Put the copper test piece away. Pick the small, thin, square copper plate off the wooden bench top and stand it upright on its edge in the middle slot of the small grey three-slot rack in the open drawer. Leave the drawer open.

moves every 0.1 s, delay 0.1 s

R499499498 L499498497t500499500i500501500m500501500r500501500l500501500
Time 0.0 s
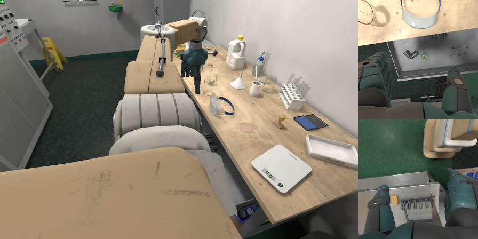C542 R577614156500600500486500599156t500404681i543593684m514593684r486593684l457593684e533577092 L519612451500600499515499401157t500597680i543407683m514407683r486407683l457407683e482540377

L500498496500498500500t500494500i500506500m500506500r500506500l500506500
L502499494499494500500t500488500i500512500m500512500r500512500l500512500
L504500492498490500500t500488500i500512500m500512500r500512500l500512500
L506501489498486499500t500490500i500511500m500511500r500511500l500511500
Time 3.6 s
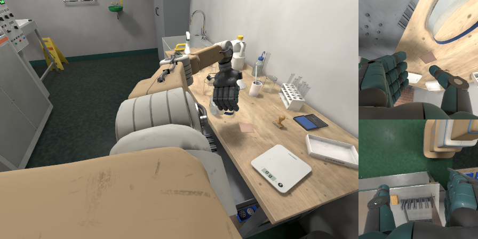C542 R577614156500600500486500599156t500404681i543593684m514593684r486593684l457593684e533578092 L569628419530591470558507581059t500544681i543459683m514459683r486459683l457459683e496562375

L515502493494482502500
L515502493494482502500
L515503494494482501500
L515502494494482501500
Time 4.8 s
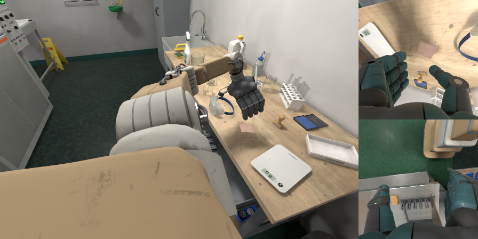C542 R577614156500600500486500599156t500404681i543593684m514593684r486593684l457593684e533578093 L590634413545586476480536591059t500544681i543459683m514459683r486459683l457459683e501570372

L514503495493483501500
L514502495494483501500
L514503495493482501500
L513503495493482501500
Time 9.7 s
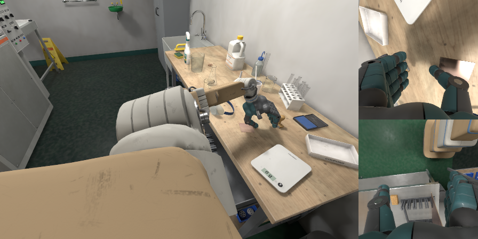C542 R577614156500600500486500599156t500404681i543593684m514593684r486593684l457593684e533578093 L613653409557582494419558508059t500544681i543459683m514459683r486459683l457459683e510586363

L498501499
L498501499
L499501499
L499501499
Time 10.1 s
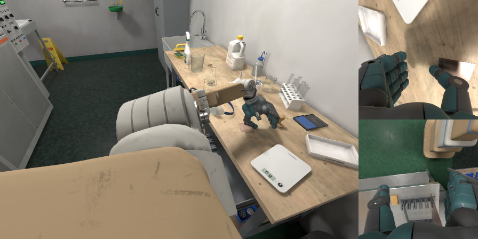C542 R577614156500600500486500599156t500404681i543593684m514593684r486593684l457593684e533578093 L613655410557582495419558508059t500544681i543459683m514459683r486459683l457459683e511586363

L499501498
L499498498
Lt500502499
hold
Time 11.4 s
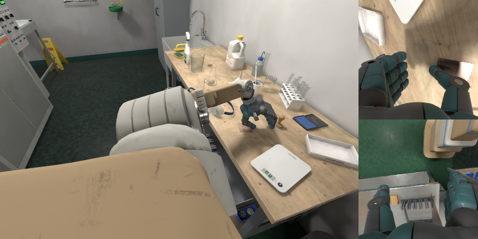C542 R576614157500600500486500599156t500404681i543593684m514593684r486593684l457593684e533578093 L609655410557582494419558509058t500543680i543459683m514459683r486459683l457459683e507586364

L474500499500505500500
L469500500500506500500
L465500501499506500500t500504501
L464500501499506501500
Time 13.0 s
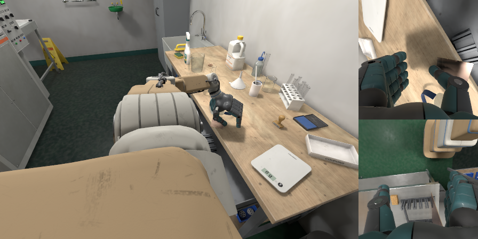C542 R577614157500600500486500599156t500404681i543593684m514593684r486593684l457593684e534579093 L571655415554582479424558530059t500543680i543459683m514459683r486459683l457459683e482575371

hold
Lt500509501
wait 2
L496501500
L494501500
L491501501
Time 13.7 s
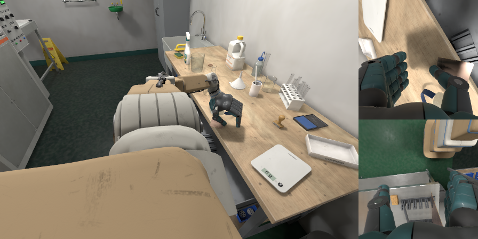C542 R577614157500600500486500599156t500404681i543593684m514593684r486593684l457593684e533579093 L570654415554582479424558529060t500544681i543459683m514459683r486459683l457459683e482575371

L489500502
L488500503
L489501502t500508500
L490501501
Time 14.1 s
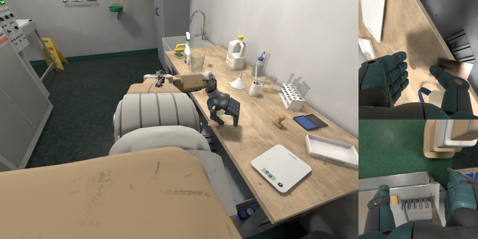C542 R577614156500600500486500599156t500404681i543593684m514593684r486593684l457593684e534579093 L567654417554582479424558530061t500546681i543459683m514459683r486459683l457459683e480574371

L493501501t500507500
L495500500
Lt500506500
hold
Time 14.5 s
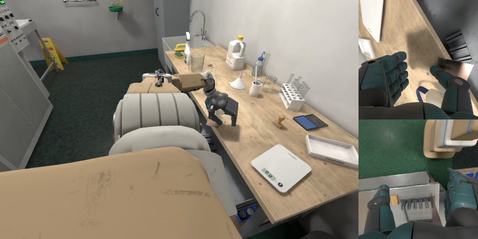C542 R577614157500600500486500599156t500404681i543593684m514593684r486593684l457593684e534579093 L565654417554582479424558529062t500546680i543459683m514459683r486459683l457459683e479573371

Lt500505500
hold
L499496499500500499500t500496500i500505500m500505500r500505500l500505500
L498493500499500498500t500489500i500511500m500511500r500511500l500511500
L493492502498498495500t500488500i500511500m500511500r500511500l500511500
L485494502497494492500t500488500i500511500m500511500r500511500l500511500
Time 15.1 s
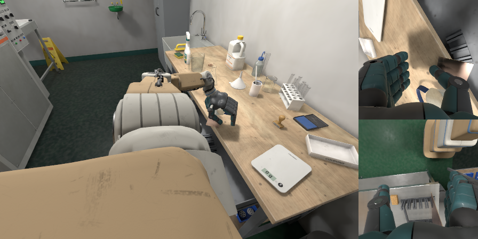C542 R577614156500600500486500599156t500404681i543593684m514593684r486593684l457593684e533579093 L564653418557580479425561528047t500540681i543467683m514467683r486467683l457467683e477572371

L477496502497492490500t500489500i500504500m500504500r500504500l500504500
L472498501498492490500t500495499i500504500m500504500r500504500l500504500
L469500501498493491500t500495500
L469501500498493492500t500495499
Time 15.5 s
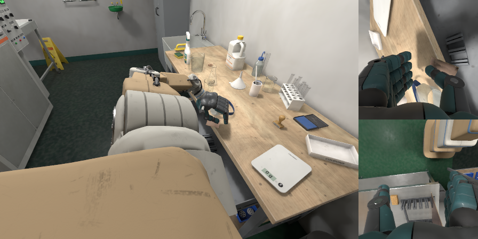C542 R577614156500600500486500599156t500404681i543593684m514593684r486593684l457593684e534578093 L554652419569570483432571517034t500532680i543473683m514473683r486473683l457473683e465568370

L470501500498493492500t500498500
L470500499499493491500t500495499i500502500m500502500r500502500l500502500
L470501497499492490500t500489497i500505499m500505499r500505499l500505499
L472503495498491488500t500497499i500501500m500501500r500501500l500501500
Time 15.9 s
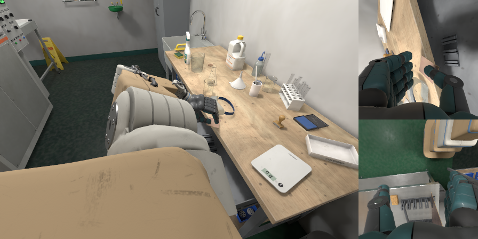C542 R577614156500600500486500599156t500404681i543593684m514593684r486593684l457593684e534579093 L541653420579561491440580508026t500527679i543475683m514475683r486475683l457475683e455566367

L477508494499490487500t500502501i500498501m500498501r500498501l500498501
L481514495500489486500i500497501m500497501r500497501l500497501
L487518495500488486500
L494520497500488486500
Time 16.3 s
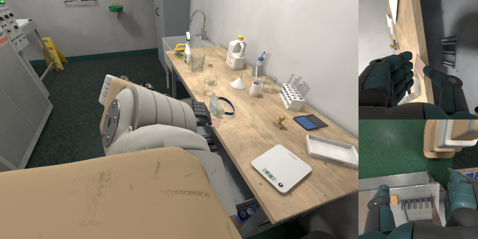C542 R578614156500600500486500599156t500404681i543593684m514593684r486593684l457593684e534579093 L533659419590544504456590498028t500528680i543474684m514474684r486474684l457474684e448576359

L501519499501488486500
L505516501502488487500
L509510502503488489500
L513504503502489492500
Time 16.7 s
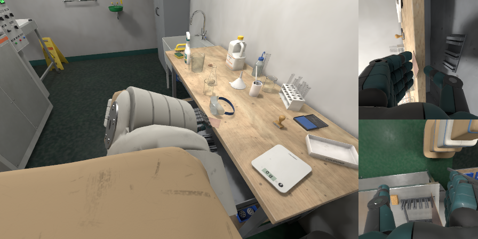C542 R578614156500600500486500599156t500404681i543593684m514593684r486593684l457593684e534579093 L535666419594525521475597495029t500529680i543474684m514474684r486474684l457474684e451591351

L514501503501491496500
L512499502501493498500
L507498501
L502499501500498500500
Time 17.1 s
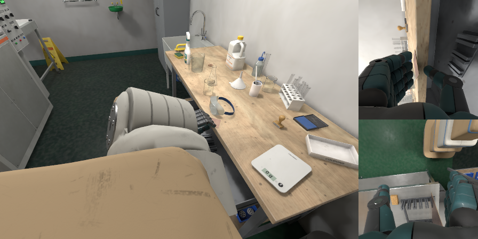C542 R577614156500600500486500599156t500404681i543593684m514593684r486593684l457593684e534579093 L540667421593521531480598494029t500529680i543474684m514474684r486474684l457474684e452594349

L500498500
L500498499
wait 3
Lt500497500i500503500m500503500r500503500l500503500
Lt500495500i500505500m500505500r500505500l500505500
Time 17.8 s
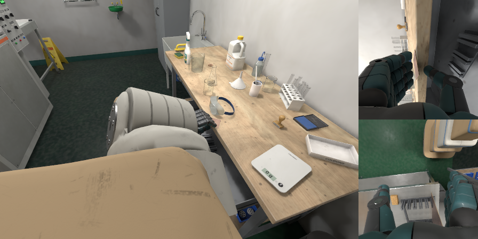C542 R577614156500600500486500599156t500404681i543593684m514593684r486593684l457593684e534579093 L540667421593521531480598493029t500529680i543474684m514474684r486474684l457474684e452594349

Li500505500m500505500r500505500l500505500
Lt500495500i500505500m500505500r500505500l500505500
Lt500495500i500505500m500505500r500505500l500505500
Lt500495500i500505500m500505500r500505500l500505500
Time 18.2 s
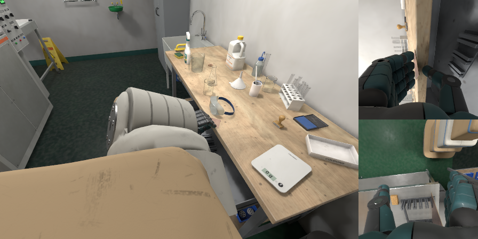C542 R577614156500600500486500599156t500404681i543593684m514593684r486593684l457593684e534579093 L540667421593521531480598493017t500524680i543480684m514480684r486480684l457480684e452594349

Lt500495500i500505500m500505500r500505500l500505500
Lt500495500i500505500m500505500r500505500l500505500
Lt500495500i500505500m500505500r500505500l500505500
Lt500495500i500505500m500505500r500505500l500505500
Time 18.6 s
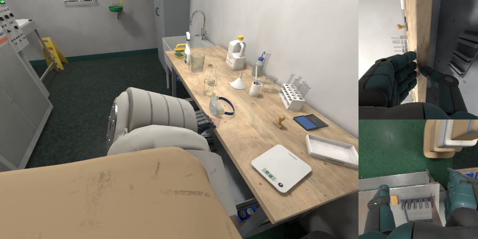C542 R577614156500600500486500599156t500404681i543593684m514593684r486593684l457593684e534579093 L540667421593521531480598493007t500519680i543486684m514486684r486486684l457486684e452594349

Lt500495500i500505500m500505500r500505500l500505500
Lt500499500i500502500m500501500r500501500l500502500
Lt500492496i500504498m500504498r500504498l500504498
Lt500482491i500507496m500507496r500507496l500507496
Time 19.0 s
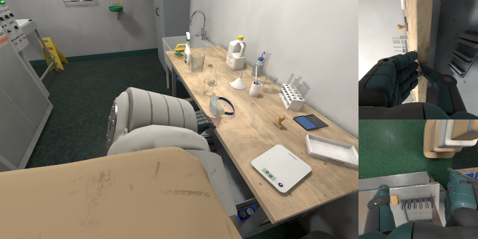C542 R577614156500600500486500599156t500404681i543593684m514593684r486593684l457593684e534579094 L541666422593521531480598493002t500516680i543489684m514489684r486489684l457489684e452594349

L499498499t500476487i500511495m500511495r500511495l500511495
L498495499
L496490498t500480490m500511496r500511496
L495482498
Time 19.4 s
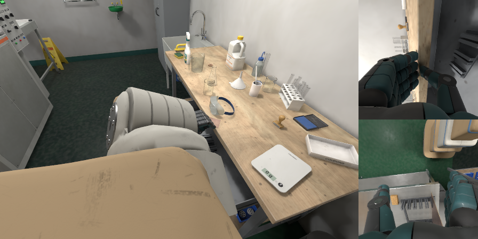C542 R577614156500600500486500599156t500404681i543593684m514593684r486593684l457593684e534579094 L540665421593521532480598493000t500512678i543490683m514490683r486490683l457490683e450593350

L494476497501501500500
L491474496504503502500
L488474495508506503500
L486478494511510504500
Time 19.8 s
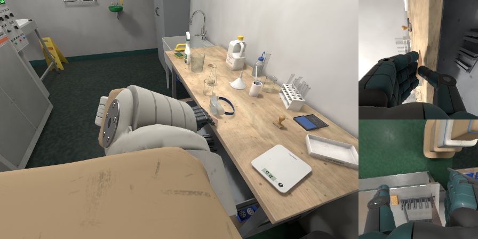C542 R577614156500600500486500599156t500404681i543593684m514593684r486593684l457593684e534579093 L537655420593522529477597500000t500511678i543491683m514490683r486490683l457491683e443582353

L484485493513512505500
L484490493513513506500
L484493494513513506500
L485495494514512506500
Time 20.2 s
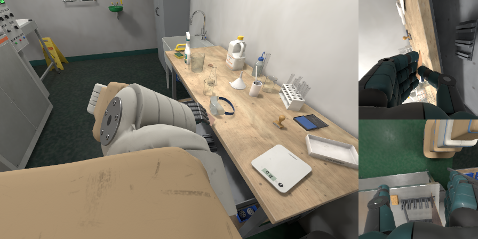C542 R578614156500600500486500599156t500404681i543593684m514593684r486593684l457593684e534579093 L530651418595526516471593523000t500511678i543491683m514490683r486490683l457491683e441575355

L486498494514512507500
L488501494513512507500
L489503494513512508500
L491506495513512508500
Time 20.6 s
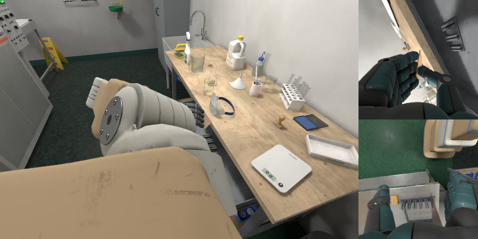C542 R578614156500600500486500599156t500404681i543593684m514593684r486593684l457593684e534579093 L525652415594534505468582547000t500511678i543491683m514490683r486490683l457491683e441572357

L493508495513512508500
L495510496513512508500t500482492m500511495r500511495
L497511496513512508500
L499512497513511508500
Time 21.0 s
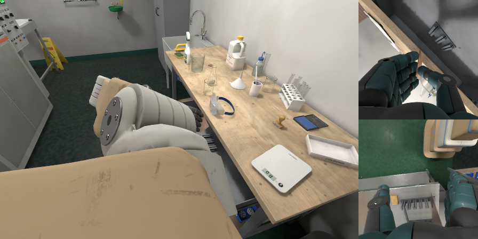C542 R578614156500600500486500599156t500404681i543593684m514593684r486593684l457593684e534579093 L523657414589545496469567568000t500511678i543491683m514490683r486490683l457491683e444572359

L501514497513511508500
L502515498513512508500
L503515498513512508500
L504515499514512508500
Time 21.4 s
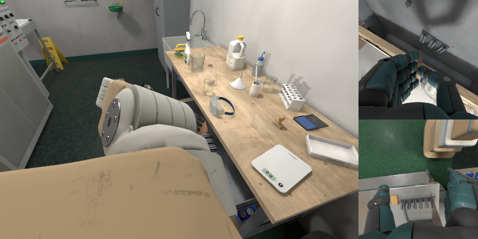C542 R578614156500600500486500599156t500404681i543593684m514593684r486593684l457593684e534579093 L524664413582556490477549584000t500511678i543491683m514490683r486490683l457491683e448574360

L504516499514511507500
L504516499513511507500
L505515500513512507500
L506513500512511507500
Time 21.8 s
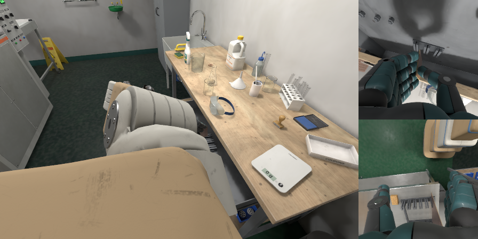C542 R578614156500600500486500599156t500404681i543593684m514593684r486593684l457593684e534579093 L526673413574566489489529595000t500511678i543491683m514490683r486490683l457491683e452578361

L506511500510509506500
L504507500508506504500
L503504500505504503500
L502502499503503502500
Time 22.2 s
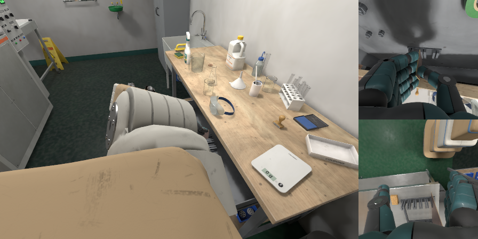C542 R577614156500600500486500599156t500404681i543593684m514593684r486593684l457593684e534579093 L528677413568572489498517599000t500511678i543491683m514490683r486490683l457491683e454579361

L501501499502502501500t500483493
L501502499
L502502499501500500500
L502501499
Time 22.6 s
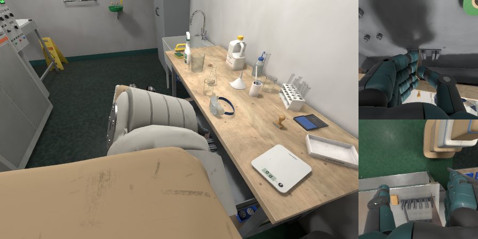C542 R577614156500600500486500599156t500404681i543593684m514593684r486593684l457593684e534579093 L529679413567573489500515599000t500511678i543490683m514490683r486490683l457491683e456581361

L501501500
L501500500m500512494r500512494
L501499499
hold
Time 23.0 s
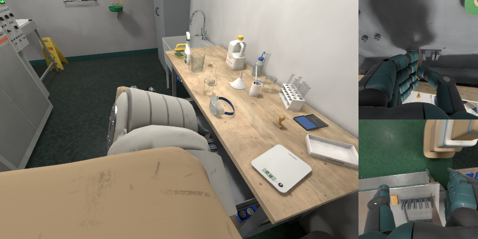C542 R577614156500600500486500599156t500404681i543593684m514593684r486593684l457593684e534579093 L530680414567573490500514599000t500511678i543490683m514490683r486490683l457491683e457582361

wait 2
L500499499
L502500500
L503501500
L503501500500500501500
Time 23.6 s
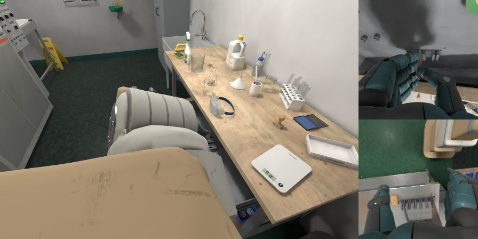C542 R577614156500600500486500599156t500404681i543593684m514593684r486593684l457593684e534579093 L530680414568573490500514599000t500511678i543490683m514490683r486490683l457491683e458583361

L504501499
L504501499499500500500
L503501499
L503501500
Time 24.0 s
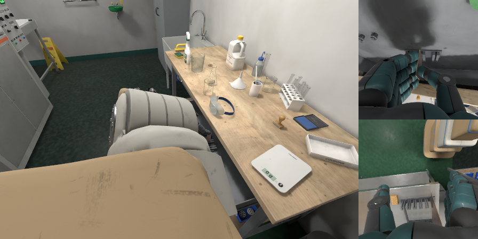C542 R577614156500600500486500599156t500404681i543593684m514593684r486593684l457593684e534579093 L532682414567573489500515599000t500511678i543490683m514490683r486490683l457491683e461585361

L504501500
L504501500
L504500500t500484493m500513494r500513494
L503501499
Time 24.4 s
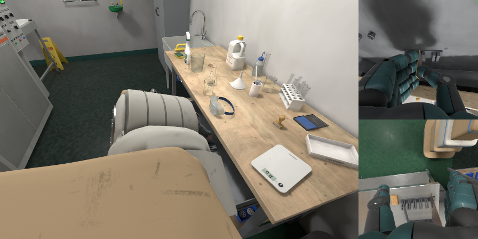C542 R577614156500600500486500599156t500404681i543593684m514593684r486593684l457593684e534579093 L534683415567573489500515599000t500511678i543491683m514490683r486490683l457491683e463586361

L502501499
L503501499
L504501500
L504501500
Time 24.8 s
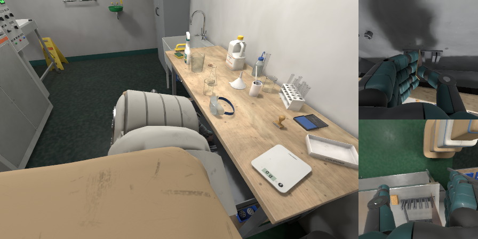C542 R577614156500600500486500599156t500404681i543593684m514593684r486593684l457593684e534579093 L536684415567573489500516599000t500511678i543491683m514490683r486490683l457491683e465588360

L503501500
L503501500
L503501499
L502501499
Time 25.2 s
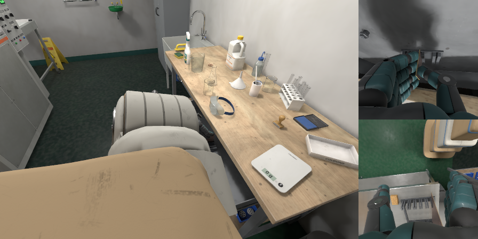C542 R577614156500600500486500599156t500404681i543593684m514593684r486593684l457593684e534579093 L537686415567573489500515599000t500511678i543491683m514490683r486490683l457491683e468589360

L501501499
L500500499
L499500499
L499500499
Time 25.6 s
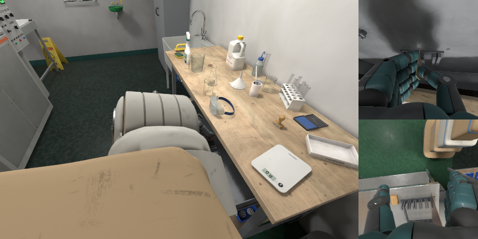C542 R577614156500600500486500599156t500404681i543593684m514593684r486593684l457593684e534579093 L538687415567573489500515599000t500511678i543491683m514490683r486490683l457491683e469590360

hold
hold
L499498499
Lt500485494m500513493r500513493
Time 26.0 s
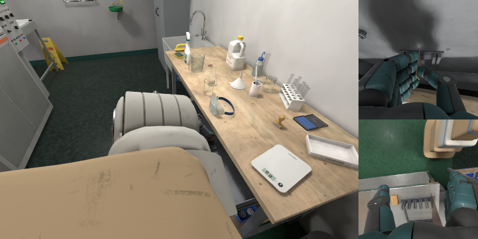C542 R577614156500600500486500599156t500404681i543593684m514593684r486593684l457593684e534579094 L538687415567573489500516599000t500511678i543491683m514490683r486490683l457491683e470590360

hold
hold
hold
hold
Lt500492497i500505498m500507497r500507497l500505498
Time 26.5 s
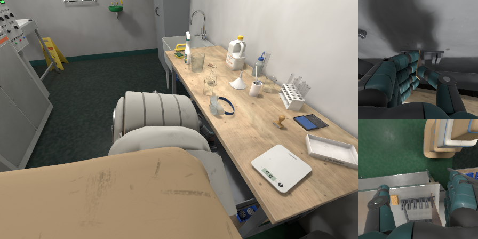C542 R577614156500600500486500599156t500404681i543593684m514593684r486593684l457593684e534579093 L538687415567573489500515599000t500512678i543489683m514489683r486489683l457489683e469590360

Lt500499500i500499500m500499500r500499500l500499500
Lt500501500
Lt500502500i500499500m500499500r500499500l500499500
Lt500502500i500499500m500499500r500499500l500499500
Lt500503500i500498500m500498500r500498500l500498500
Lt500510501i500491500m500490500r500490500l500491500
Lt500512501
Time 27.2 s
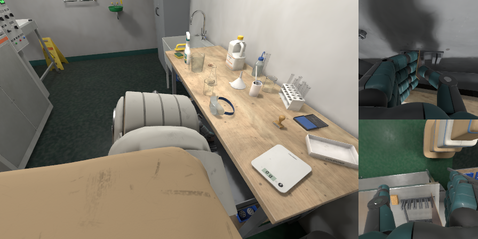C542 R577614156500600500486500599156t500404681i543593684m514593684r486593684l457593684e534579093 L538687415567573489500515599005t500516679i543486683m514486683r486486683l457486683e469590360

Lt500508501m500493500r500493500
Li500497500l500497500
hold
hold
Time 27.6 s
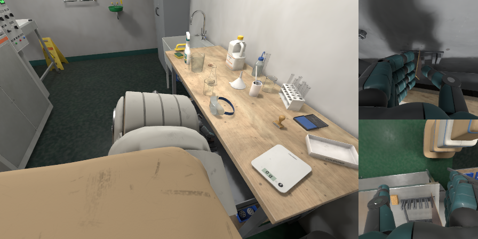C542 R577614156500600500486500599156t500404681i543593684m514593684r486593684l457593684e534579093 L538687415567573489500515599019t500523680i543479683m514479683r486479683l457479683e469590360

L497496498
L493494498
L486490497
L480486496
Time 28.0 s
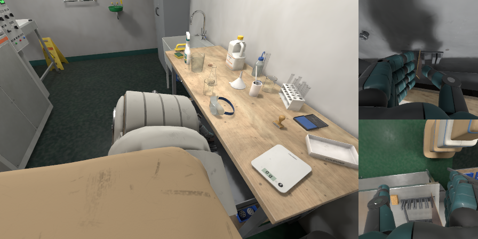C542 R577614156500600500486500599156t500404681i543593684m514593684r486593684l457593684e534579093 L535685415567573489499515599019t500523680i543479683m514479683r486479683l457479683e465588360

L474480496t500507501i500494500m500494500r500494500l500494500
L473473495500500500500t500512501i500488500m500488500r500488500l500488500
L475467495t500515500i500486500m500486500r500486500l500486500
L478463495t500512500
